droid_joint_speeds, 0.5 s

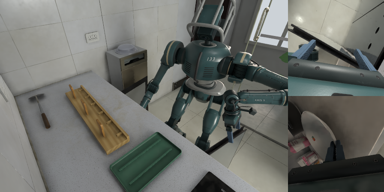R joints 14 20 -21 49 30 -14 87, 537 -327 29, 71 3 -70, -70 -3 -71, 4. L joints 96 66 -104 134 76 -99 -26, 330 308 393, 4 33 -94, 100 -6 2, 110. Torso joints 248. Base. Camera 1059 291 1057, -64 -50 -58, -60 80 -3

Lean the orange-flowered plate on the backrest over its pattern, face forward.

[-0.08, 0.01, 0.11, 0.19, -0.11, -0.13, 0.04, 1.00, 0.00, 0.00, 0.00, 0.00, 0.00, 0.00, 0.00, 0.00, 0.000, 0.000, 0.000, 0.000]
